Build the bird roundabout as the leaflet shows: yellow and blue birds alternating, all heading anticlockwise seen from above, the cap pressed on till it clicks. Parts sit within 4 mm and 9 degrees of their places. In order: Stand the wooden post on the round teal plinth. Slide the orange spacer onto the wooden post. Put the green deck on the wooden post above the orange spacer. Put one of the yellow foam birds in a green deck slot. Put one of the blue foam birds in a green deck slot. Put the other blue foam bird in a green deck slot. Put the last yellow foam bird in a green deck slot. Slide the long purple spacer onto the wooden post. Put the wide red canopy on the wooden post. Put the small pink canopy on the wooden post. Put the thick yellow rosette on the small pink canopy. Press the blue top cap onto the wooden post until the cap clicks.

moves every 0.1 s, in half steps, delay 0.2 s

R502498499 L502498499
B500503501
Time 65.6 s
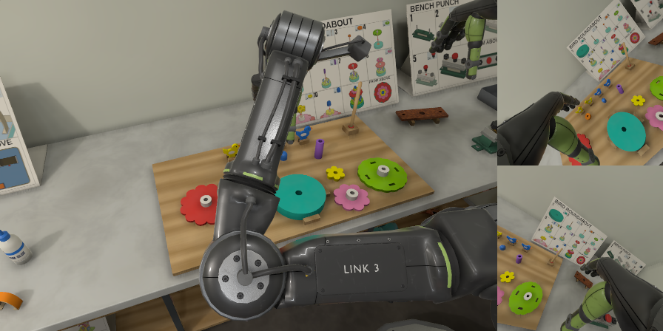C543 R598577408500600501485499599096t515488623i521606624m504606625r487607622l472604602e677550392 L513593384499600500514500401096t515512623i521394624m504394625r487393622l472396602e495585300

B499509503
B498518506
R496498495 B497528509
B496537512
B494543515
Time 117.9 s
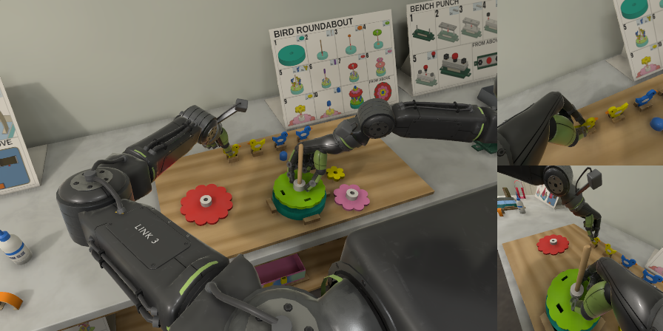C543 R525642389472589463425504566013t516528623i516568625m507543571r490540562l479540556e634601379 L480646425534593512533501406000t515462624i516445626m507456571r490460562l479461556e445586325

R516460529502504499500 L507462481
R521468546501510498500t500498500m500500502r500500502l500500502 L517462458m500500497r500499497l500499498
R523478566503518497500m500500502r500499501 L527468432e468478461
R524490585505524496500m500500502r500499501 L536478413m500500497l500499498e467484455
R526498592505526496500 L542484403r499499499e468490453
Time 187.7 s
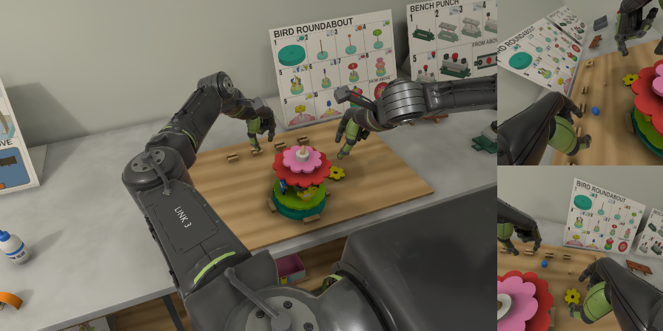C543 R549628404471596503513501599028t515517624i515576625m506543574r490540566l478539559e638581382 L504639424513599489434501425021t515479625i515428626m506457574r490459566l478461560e462590340

R514536504501536496500e465516510
R513536503501534496500
R511528503501528498500
R509520502501520498500
R504510499501510498500
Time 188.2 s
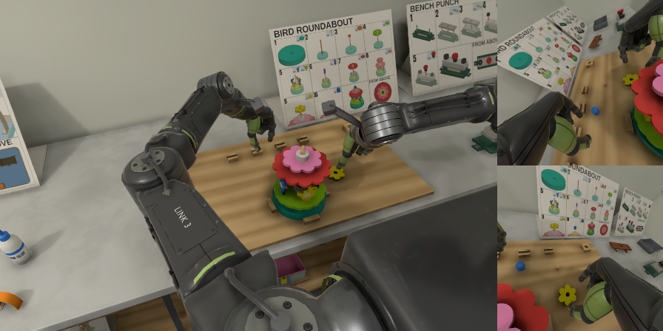C543 R553639406476596512544500590028t515517624i515576625m506543574r490540566l478539559e630586384 L504639424513599489434501425021t515479625i515428626m506457574r490459566l478461560e462590340

hold
hold
R499498498500500500500
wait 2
R500498500500492500500t500496500i500504500
R500500500500484500500
R501500502500480500500
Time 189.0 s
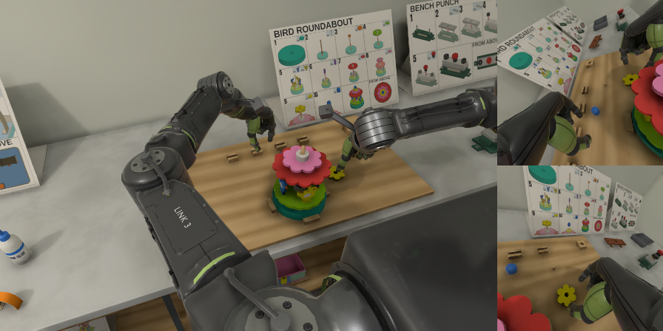C543 R554641406478597514550499586028t515517624i515576625m506543574r490540566l478539559e628588384 L504639424513599490434501425021t515479625i515428626m506457574r490459566l478461560e462590340

R501500502500478500500
R500502500500476500500
R500502500501476502500
R501500502501476502500e523490492
R500500500500476500500
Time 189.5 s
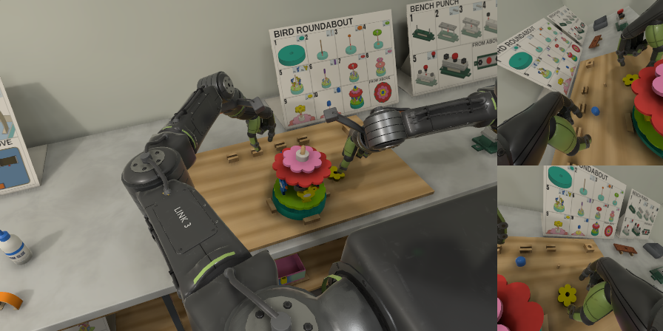C543 R554642407476597509533499594033t515513624i515580625m506543574r490540566l478539559e633588383 L504639424513599489434501425021t515479625i515428626m506457574r490459566l478461560e462590340

R500500500500476500500
R498502501500476500500
R499502502500478500500
R501502502500478500500
R500502500500476500500
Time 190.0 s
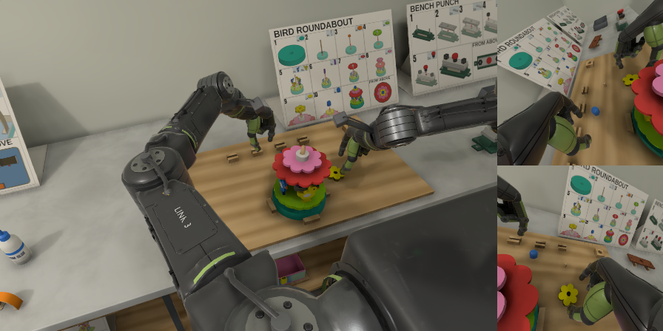C543 R554643408475597504511499599033t515513624i515580625m506543574r490540566l478539559e640586380 L504639424513599489434501425021t515479625i515428626m506457574r490459566l478461560e462590340

R498500501501476502500
R499500502501478502500
R501500502500478500500
R501502502500476500500
R498502501500476500500e513492494
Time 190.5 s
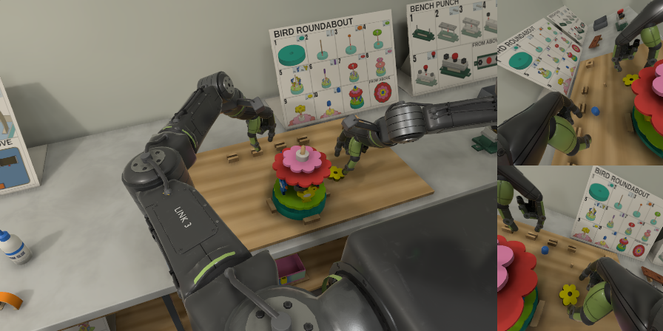C543 R553644408474597498489499599033t515513624i515580625m506543574r490540566l478539559e645586378 L504639424513599489434501425021t515479625i515428626m506457574r490459566l478461560e462590340

R498500501502478499500
R498500501501478502500
R498500501501476502500
R499500502500476500500
R499500502500476500500
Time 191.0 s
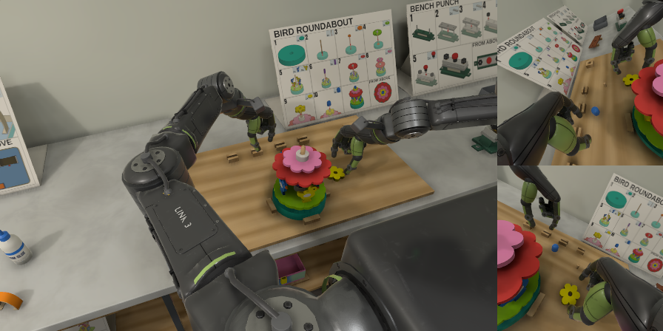C543 R553645409476597492468499595033t515513624i515580625m506543574r490540566l478539559e648584376 L504639424513599489434501425021t515479625i515428626m506457574r490459566l478461560e462590340

R498504501500478500500
R495520497500484500500
R490534493500492500500e486508508
R490536493500496500500e484510509
R492524494e489512505
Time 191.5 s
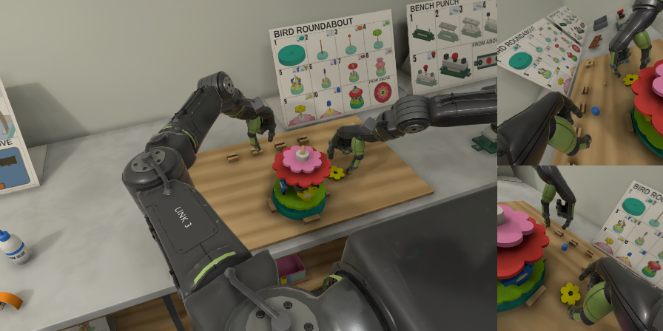C543 R553647409478597487449500586033t515513624i515580625m506543574r490540566l478539559e649584375 L504639424513599490434501425021t515479625i515428626m506457574r490459566l478461560e462590340

R496512495e496510501
hold
hold
hold
R499500498
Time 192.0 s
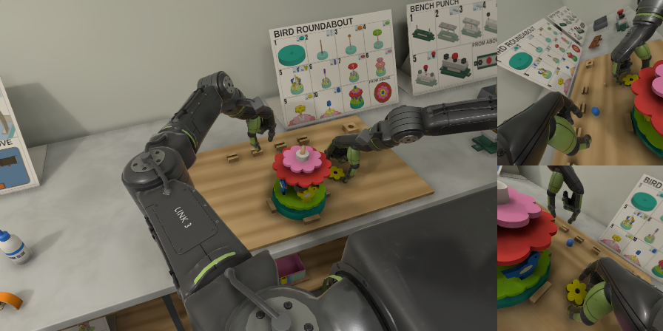C543 R551653409478597487447500585033t515513624i515580625m506543574r490540566l478539559e647586376 L504639424513599490434501425021t515479625i515428626m506457574r490459566l478461560e462590340

R499498498t500500501
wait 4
Rt501500500
Rt500504499i500495500
hold
Rt500505500i500495500
R499498498t500504500i500495500
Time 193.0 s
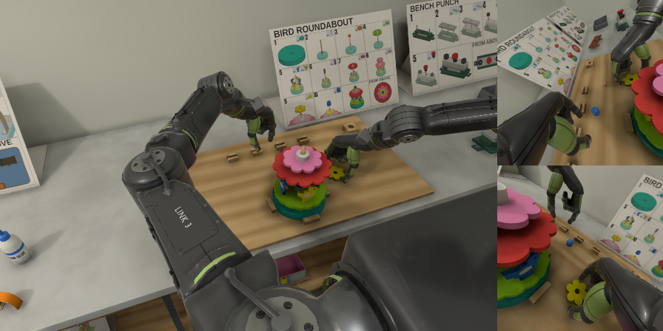C543 R551653409478597487448500585033t515514625i515579625m506543574r490540566l478539559e647586376 L504639424513599489434501425021t515479625i515428626m506457574r490459566l478461560e462590340

Rt500504500
Rt500505500i500496500
Rt500503500i500497500r500500499
Rt500505499i500496499m500500497r500500497l501500498
R499496498t500507499i500495499
R499480498i501495499m500500497r500500497l501500497
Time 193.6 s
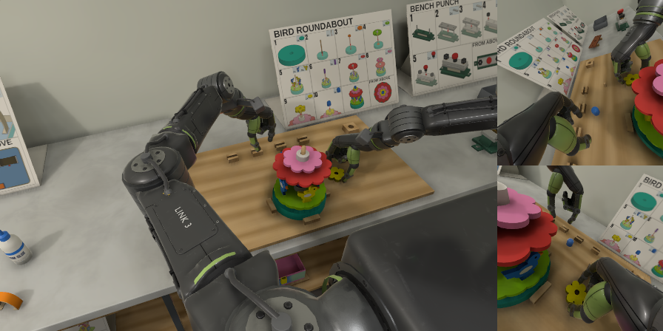C543 R551653408478597487448500585027t515516625i515573625m506543574r490540566l478539559e647586376 L504639424513599489434501425021t515479625i515428626m506457574r490459566l478461560e462590340

R498462499m500500497r500500497
R488446501502496499500m500500497l500500498
R479436506502492499500r500501498l500501498
R470424511500488500500
R464416512500486500500t500504500
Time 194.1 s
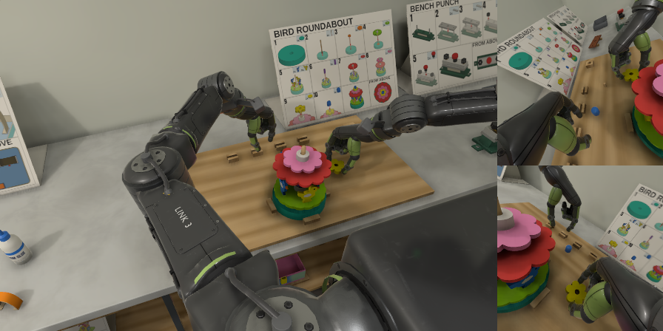C543 R550644409478597487446499584024t515518624i515572625m507544569r490540561l479539555e648583377 L504639424513599489434501425021t515479625i515428626m506457574r490459566l478461560e462590340

R458412507500486500500e467456515
R452414499500484500500e459458518
R445422482500484500500e457464516
R441432467500484500500e454468515
R440442456500484500500e454472513
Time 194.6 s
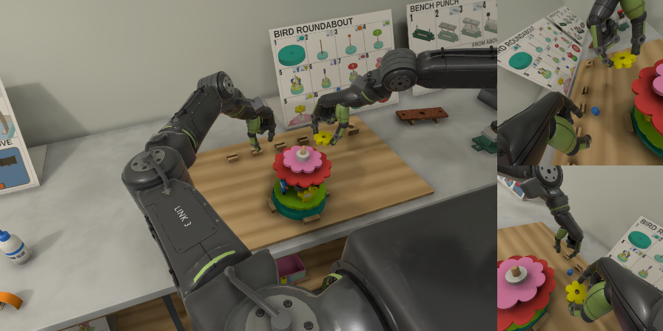C543 R539622411481597484435500576024t515519625i515571625m507543568r490541560l479540554e640572380 L504639424513599489434501425021t515479625i515428626m506457574r490459566l478461560e462590340

R441442454500486500500
R451456460500488500500
R465470472500492500500
R484482486t501505499i500496500
R496492493501498502500
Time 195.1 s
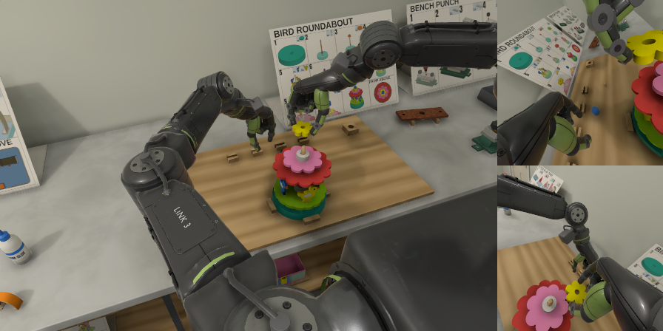C543 R524608400483597481426500567023t515519625i515571625m507543568r490541560l479540554e629564383 L504639424513599490434501425021t515479625i515428626m506457574r490459566l478461560e462590340

hold
hold
hold
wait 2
R504500476
R508502454
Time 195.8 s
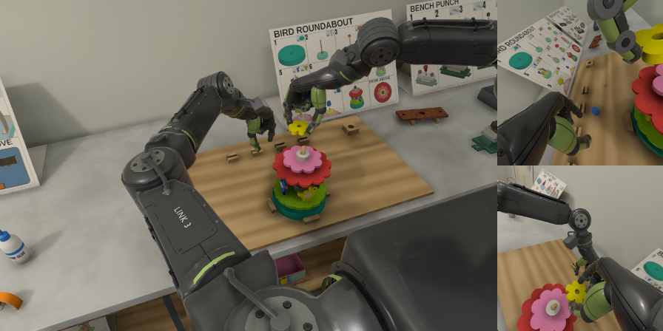C543 R523607399483597481425499566022t515520624i515571625m507543568r490541560l479540554e627564384 L504639424513599489434501425021t515479625i515428626m506457574r490459566l478461560e462590340

R508504446501500502500
R507504452
R504506470498500501500
R501506489
R499508498e498500501
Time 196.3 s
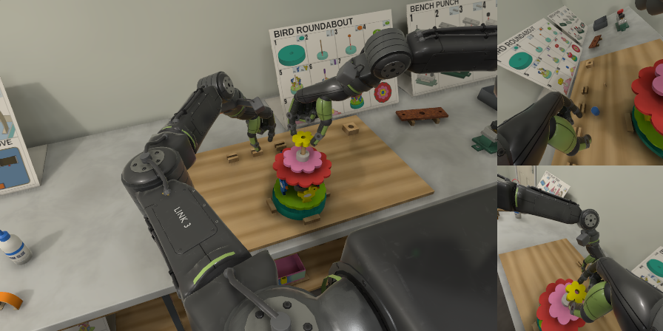C543 R525608389482597482425498566022t515520624i515571625m507543568r490541560l479540554e630564383 L504639424513599490434501425021t515479625i515428626m506457574r490459566l478461560e462590340

R499510498e498498501
R499510496
R499508496
R501506498
hold
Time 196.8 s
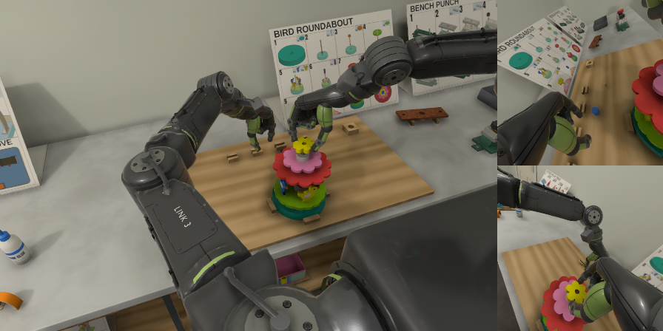C543 R525611388482596481425499566022t515520624i515571625m507543568r490541560l479540554e629564383 L504639424513599489434501425021t515479625i515428626m506457574r490459566l478461560e462590340

hold
hold
hold
R499504498
R497510497
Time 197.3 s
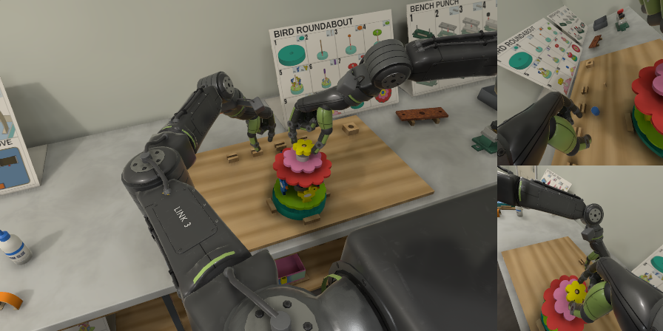C543 R525612388482596481425499566023t515519624i515572626m507543568r490541560l479540554e630564383 L504639424513599489434501425021t515479625i515428626m506457574r490459566l478461560e462590340

R497514497502500499500t500504500
R499512498
R499506498
hold
hold
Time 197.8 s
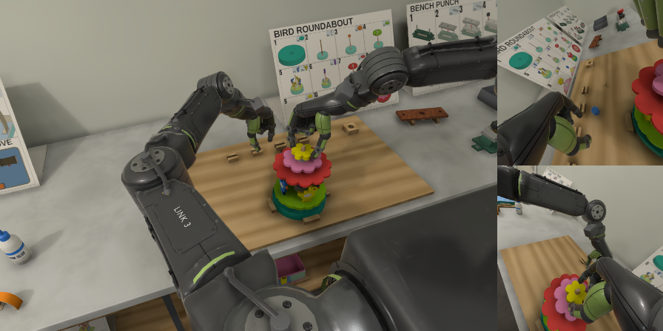C543 R524615388482597481425499566025t515518625i515572626m507543568r490541560l479540554e629566384 L504639424513599489434501425021t515479625i515428626m506457574r490459566l478461560e462590340

R501500498
hold
Rt500503500i500497500
Rt500501500i500499500
Rt500498500i500502500
Rt500496500i500504500
Rt500491500i500510500m500500502r500500501l500500501
Rt500494500m500500504r500499503l500499502
Rt500498500i500505500m500500504r500499504l500499504
Rt500501500m500500503r500500504l501499503
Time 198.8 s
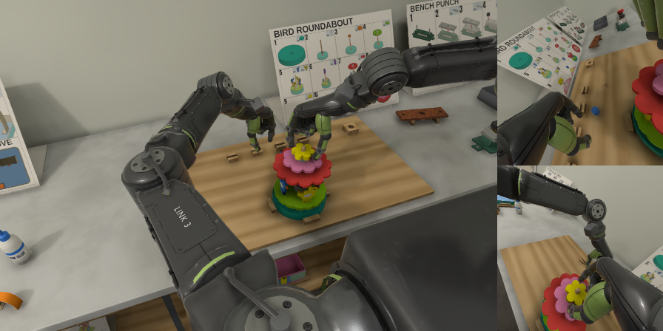C543 R524615388482597481425499566033t515513625i515578626m507543569r490541560l479540555e629566384 L504639424513599489434501425021t515479625i515428626m506457574r490459566l478461560e462590340

R502486499i500499500m500500502r500500502l500500502
R505464505r500500502l500500501
R519462516m500500501l500500501 L513498503
R539482527498498501500t500501500 L536496511
R560508537498494501500 L554496516
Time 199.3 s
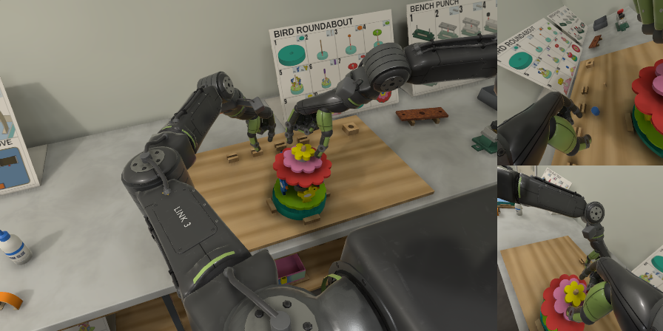C543 R525612389482597481425499566037t515511625i515582626m507543573r490540565l478539559e630565383 L504639424513599489434501425021t515479625i515428626m506457574r490459566l478461560e462590340

R576528547497492503500 L557498517
R581540552497492503500e567532473 L543498511
R582544550498494501500
R580542548498494501500 L501496498
R578542549498492501500
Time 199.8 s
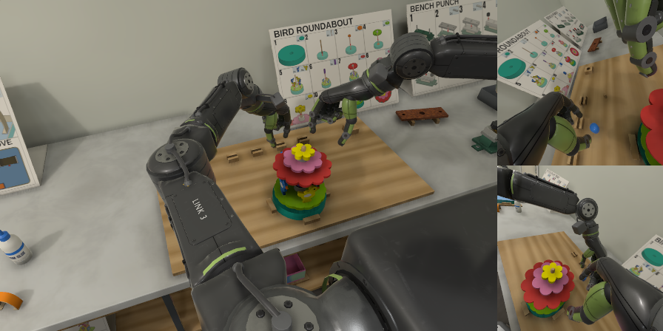C543 R541615400482596478422499562037t515511625i515582626m507543574r490540566l479539559e644570378 L515639428513599489434501425021t515479625i515428626m506457574r490459566l478461560e470590344

R579544551498492501500
R581544552496492501500
R581544552496492501500e520526484
R580542550499492502500e512520490
R570536543501494502500
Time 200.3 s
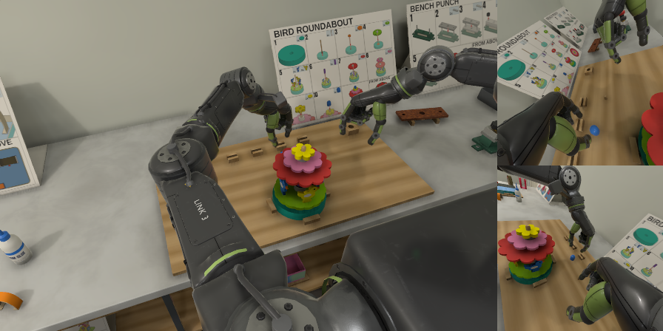C543 R564628414482595474418500557037t515511625i515582626m507543574r490540566l479539559e656579371 L516639428513599490434501425021t515479625i515428626m506457574r490459566l478461560e471590345

R555530532500494500500
R533516520
R512506507
hold
hold
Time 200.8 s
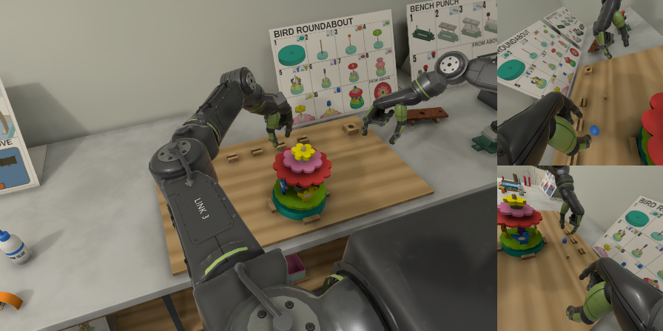C543 R580637425482594471414500552037t515511625i515582626m507543574r490540566l479539559e658584369 L516639428513599489434501425021t515479625i515428626m506457574r490459566l478461560e471590344

R499496496500500500500
hold
L501508496
L502528493
L504542493
L506544492
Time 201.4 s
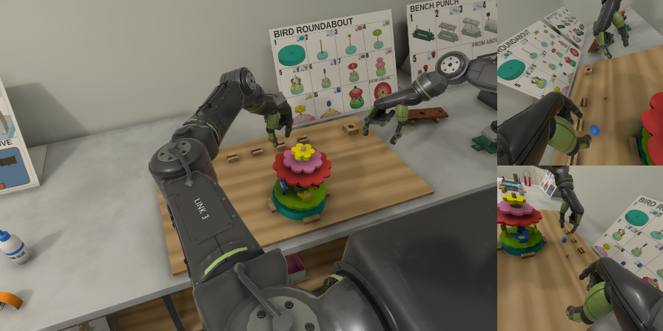C543 R581637425482594471414500552037t515511625i515582626m507543574r490540566l479539559e658584369 L516640428513599490434501425021t515479625i515428626m506457574r490459566l478461560e471591344

L504536493e506514498
L504528493
L501514496
L501506496
hold
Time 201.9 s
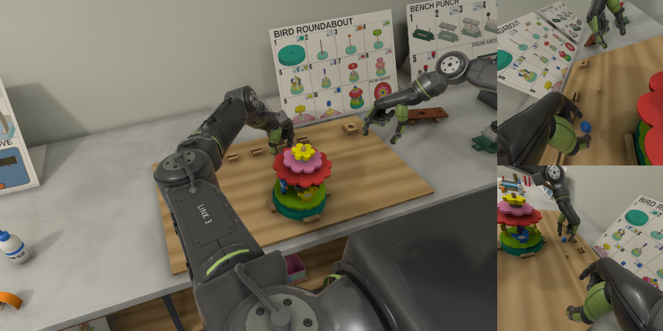C543 R581637425482594471414500552037t515511625i515582626m507543574r490540566l479539559e658584369 L517650427513599489434501425021t515479625i515428626m506457574r490459566l478461560e471595344

hold
hold
Lt500494500i500506500
hold
Lt500495500i500507500
Lt500495500i500506500
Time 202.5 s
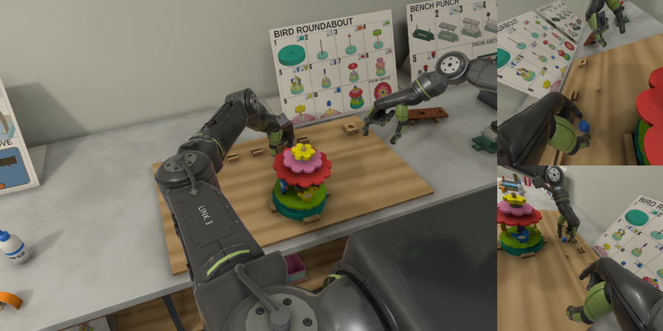C543 R581637425482594471414500552037t515511625i515582626m507543574r490540566l479539559e658584369 L517651427513599489434501425017t515476625i515431626m506457574r490459566l478461560e472596344

Lt500495500i500507500
Li500507500
Lt500496499i500506498
Lt501488496i502513495m500500497r500500498l501500498
Lt502480493i504519492r500500497
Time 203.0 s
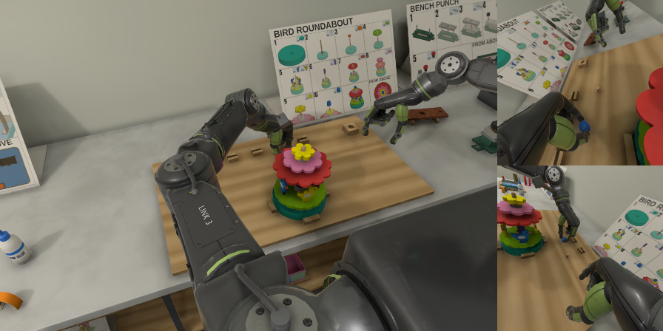C543 R581637425482594471414500552037t515511625i515582626m507543574r490540566l479539559e658584369 L517651427513599489434501425009t515471625i515438627m506457574r490459566l478461560e472596344

Lt502479493i503519493m500500497r500500497l501500497
L499486496t502479493i503519493m500500497r500500497
L499468496m500500497r500500497l501500497
L497446490502494501500m500500497r500500497
L497430476501486502500
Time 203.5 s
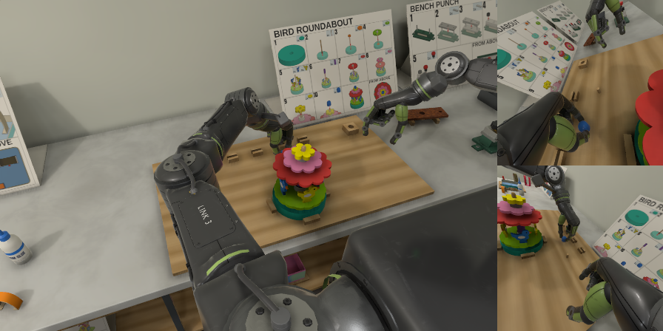C543 R581637425482594471414500552037t515511625i515582626m507543574r490540566l479539559e658584369 L517650427513599489434501425007t515470624i516439626m506456570r490459562l479461556e471596344

L499418461500478500500i502520492m500500497r500499497l500500498
L501410452499472498500e442438472
L501408444499468498500m500500497l500499498
L501410435499466498500m500500497r499499498
L501416429499468498500
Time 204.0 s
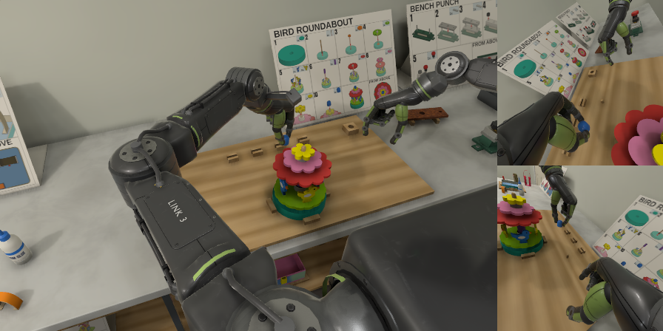C543 R581637425482594471414500552037t515511625i515582626m507543574r490540566l479539559e658584369 L518629418514599493449501414007t515470624i515439625m506456566r490459558l479461553e459584338

L502420425498468501500m500499498r499499499l500499499
L502428433498472501500e477444469
L502442448499478498500
L500464465498486499500
L498484484498494501500
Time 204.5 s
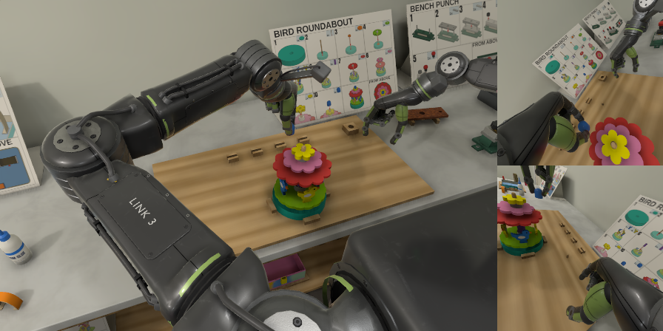C543 R581637425482594471414500552037t515511625i515582626m507543574r490540566l479539559e658584369 L518608401516599498476502403008t515470624i515439625m506455563r490458556l478459551e447568328

L499496496
hold
hold
hold
hold
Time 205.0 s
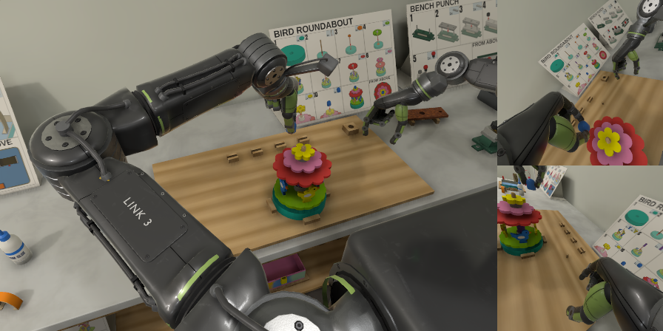C543 R581637425482594471414500552037t515511625i515582626m507543574r490540566l479539559e658584369 L518605398517599498480501402008t515470624i515439625m506455563r490458556l478459551e446564326

hold
L510500476
L523504456499500498500
L528502451501500498500
L523502456
L513506472
L503508489
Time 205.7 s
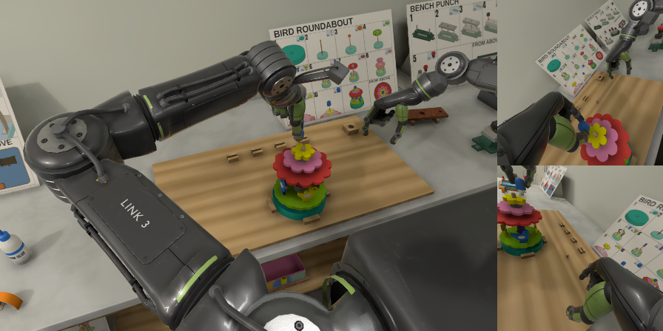C543 R581637425482594471414500552037t515511625i515582626m507543574r490540566l479539559e658584369 L523606391518598498480502402008t515470624i515439625m506455563r490458556l478459551e445564325

L499510498
L499510498
L499510496
L499508496
hold
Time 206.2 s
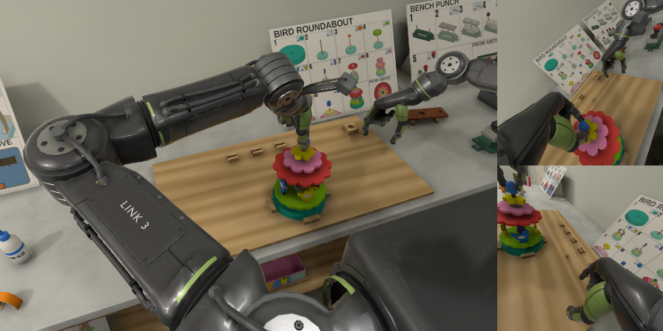C543 R581637425482594471414500552037t515511625i515582626m507543574r490540566l479539559e658584369 L525609388518598498480502402008t515470624i515439625m506455563r490458556l478459551e445565325

L498500499
hold
hold
L499498496
hold
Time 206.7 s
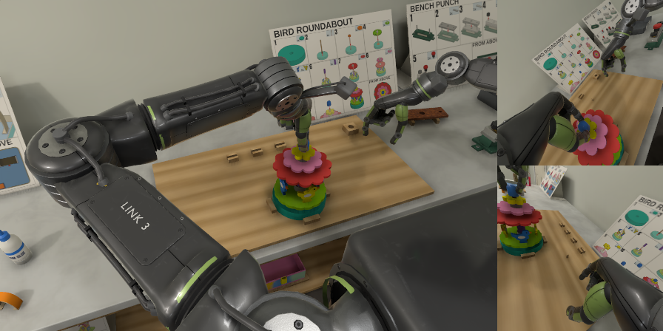C543 R581637425482594471414500552037t515511625i515582626m507543574r490540566l479539559e658584369 L525610388518598498480502402008t515470624i515439625m506455563r490458556l478459551e445566325

hold
L498500499
L498502499
L498506499
L499508498e500496500
L499512496e500498500
L499516496
L497518497
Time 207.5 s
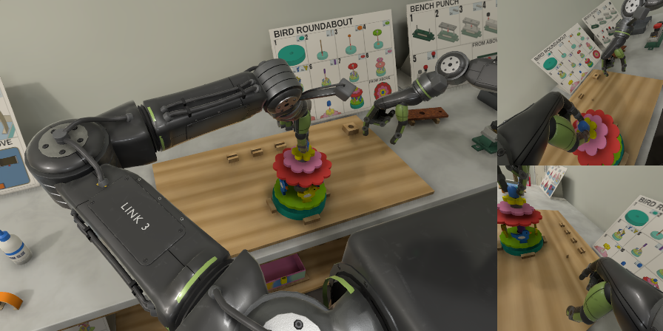C543 R581637425482594471414500552037t515511625i515582626m507543574r490540566l479539559e658584369 L524611388518598498480502402008t515470624i515439625m506455563r490458556l478459551e445566325

L497518497
hold
hold
L497510497
L499504496
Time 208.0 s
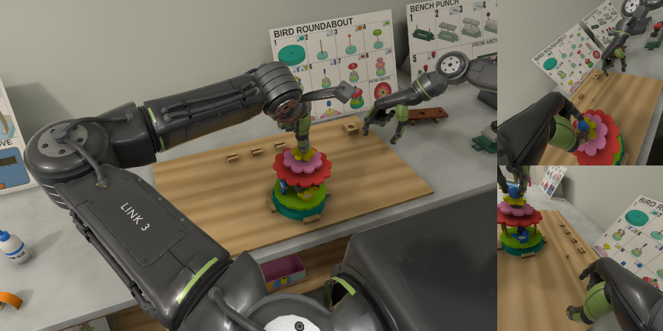C543 R581637425482594471414500552037t515511625i515582626m507543574r490540566l479539559e658584370 L525611388518598499480503402007t516469624i515439625m506455563r490458556l478459551e445566325

L499498496
L499492496
L499490496
L499488496
hold
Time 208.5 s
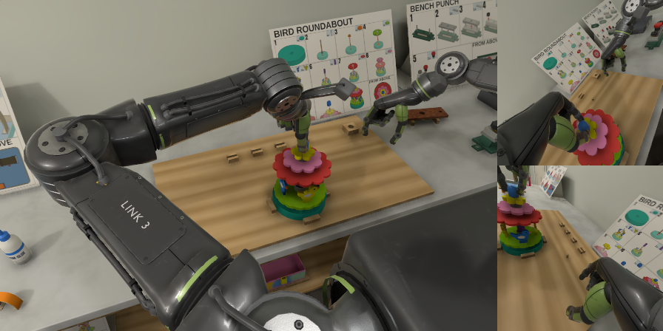C543 R581637425482594471414500552037t515511625i515582626m507543574r490540566l479539559e658584370 L524611388518598498480501402007t515470624i515439625m506455563r490458556l478459551e445566325

hold
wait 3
L499504498
L499508496
hold
L499500498
